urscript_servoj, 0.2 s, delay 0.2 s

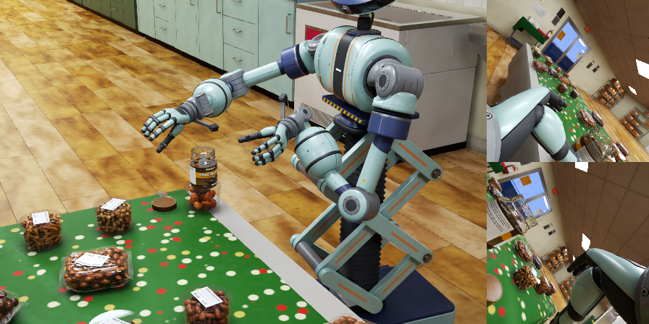R joints 61 37 -71 101 1 -24 41, 670 -32 160, 74 24 -62, 34 67 66, 88, tips 15 -5 124, 21 98 126, 4 99 125, -12 99 122. L joints 17 8 -59 132 -73 -113 132, 438 112 168, 98 0 -22, 0 -100 0, 96, tips 15 12 123, 21 -106 124, 4 -106 125, -12 -107 122. Torso joints 247. Camera 962 1655 770, -29 -88 -37, -95 31 0
servoj([1.0671, 0.6523, -1.2356, 1.7659, 0.0261, -0.4232, 0.7203]) # right
rq_move(21) # right
set_thumb([0.015, -0.005, 0.124]) # right
set_index([0.021, 0.098, 0.126]) # right
set_middle([0.004, 0.099, 0.125]) # right
set_ring([-0.012, 0.099, 0.122]) # right
servoj([0.2882, 0.1388, -1.0373, 2.2974, -1.2768, -1.9726, 2.3103]) # left
rq_move(0) # left
set_thumb([0.015, 0.012, 0.123]) # left
set_index([0.021, -0.106, 0.124]) # left
set_middle([0.004, -0.106, 0.125]) # left
set_ring([-0.012, -0.107, 0.122]) # left
set_torso([0.247])

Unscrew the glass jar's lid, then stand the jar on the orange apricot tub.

halt
